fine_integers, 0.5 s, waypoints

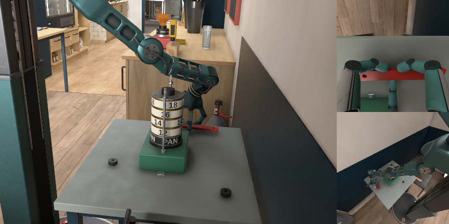R 487 223 14, 0 0 -100, 84 -54 0, 30, tips 0 -20 133, 17 10 133, -26 15 136. Base. Camera 471 -1029 561, -6 93 -36, 100 8 4
48664,22344,1424,27521,15135,-18,3008,0,-1997,13311,1690,976,13304,-2645,1527,13577,0,0,0

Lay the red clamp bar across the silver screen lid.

48670,22335,14673,27524,15123,21,1530,0,-1469,12954,808,444,12644,-898,542,12649,-13,0,-4
